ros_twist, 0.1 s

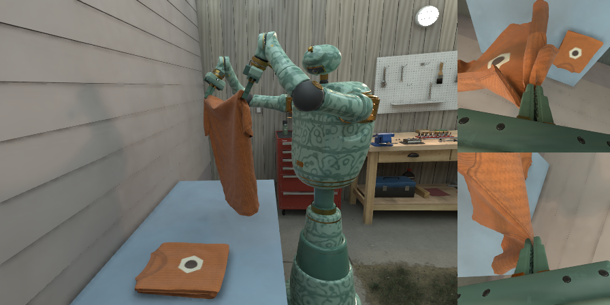R 511 -343 689, 55 13 -82, 80 21 57, 2. L 423 43 693, 35 -36 -86, 40 89 -21, 3. Base. Camera 756 1000 723, -24 -94 -25, -96 27 -7

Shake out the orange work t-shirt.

right_twist: {linear: {x: 0.001, y: 0.003, z: 0.000}, angular: {x: 0.00, y: 0.00, z: 0.00}}
right_gripper: {position: 0.000}
left_twist: {linear: {x: 0.001, y: 0.003, z: 0.000}, angular: {x: 0.00, y: 0.00, z: 0.00}}
left_gripper: {position: 0.000}
cmd_vel: {linear: {x: 0.016, y: 0.053}, angular: {z: 0.08}}
